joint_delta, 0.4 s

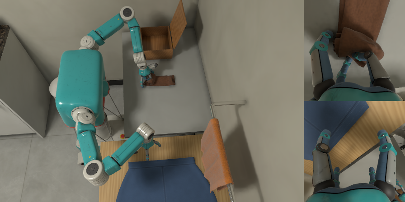R joints 76 98 -57 120 107 -92 -48, 378 -396 144, 0 0 -100, 0 100 0, 126, tips 0 -73 123, 72 0 123, 0 72 123, -72 0 123. L joints 105 57 -104 124 -101 53 55, 422 144 16, 22 -16 -96, 77 -57 27, 0, tips 0 1 118, 68 0 123, 0 -12 124, -68 0 123. Torso joints 309. Camera 379 -842 1429, 4 50 -87, 100 -8 -1

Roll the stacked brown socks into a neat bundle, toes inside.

L549431531369754640372500t500492494i500500500m500511494r500500500
